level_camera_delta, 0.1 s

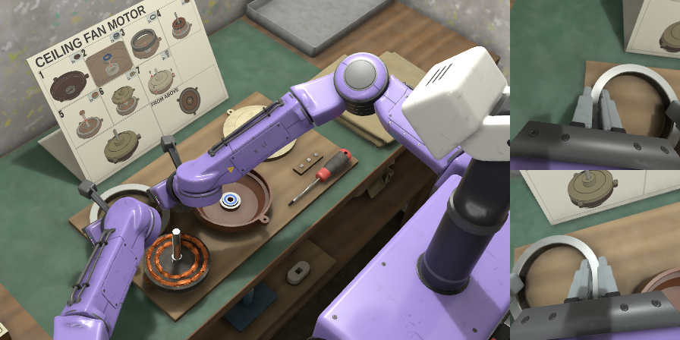R -120 1061 844, -43 76 48, 74 0 67, 15. L -226 1061 746, -43 77 48, 74 0 67, 14. Base. Camera 1924, 6 75 65, 100 -8 0

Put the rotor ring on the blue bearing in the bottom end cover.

R501482501500500500485 L499482501500499500486 B500500500
